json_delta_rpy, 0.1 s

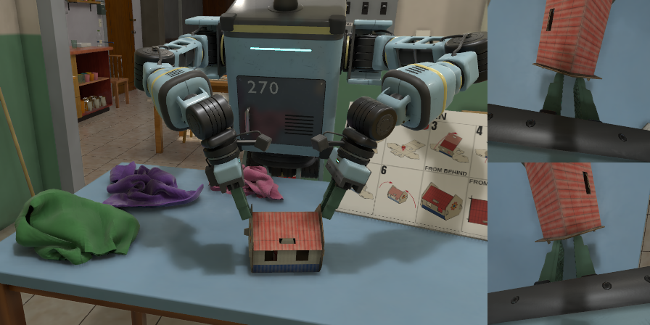R 577 -2 120, -9 33 -94, 97 26 0, 16. L 533 162 120, 8 -33 -94, -96 -26 1, 16. Base. Camera 1328 152 490, -92 -19 -33, -21 98 2

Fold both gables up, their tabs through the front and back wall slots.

{"right": {"position": {"x": 1.9, "y": -8.6, "z": 4.5}, "rotation": {"roll": 0.2, "pitch": -0.1, "yaw": 0.0}, "grip": 0.51}, "left": {"position": {"x": -2.4, "y": 8.6, "z": 4.6}, "grip": 0.51}}
